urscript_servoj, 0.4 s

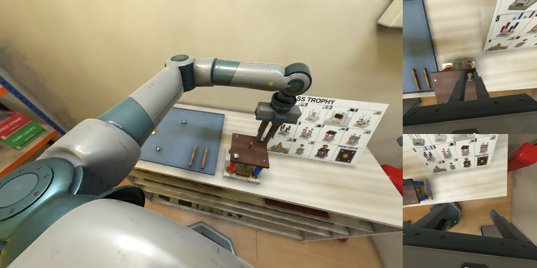R joints 119 59 -95 106 -70 105 -132, 527 -372 355, 0 0 -100, 0 -100 0, 128. L joints 90 13 -85 99 -90 95 -77, 561 -26 167, 0 0 -100, 31 -95 0, 24. Torso joints 685. Head 28 49. Camera 125 35 607, 58 31 -75, 47 -88 0
servoj([2.0834, 1.0375, -1.6620, 1.8493, -1.2201, 1.8325, -2.2952]) # right
rq_move(0) # right
servoj([1.5622, 0.2342, -1.4838, 1.7193, -1.5705, 1.6547, -1.3420]) # left
rq_move(207) # left
set_torso([0.685])
set_head([0.4852, 0.8500])

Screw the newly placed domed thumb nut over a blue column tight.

servoj([1.5621, 0.2324, -1.4842, 1.7147, -1.5695, 1.6565, -1.8647]) # left
rq_move(255) # left
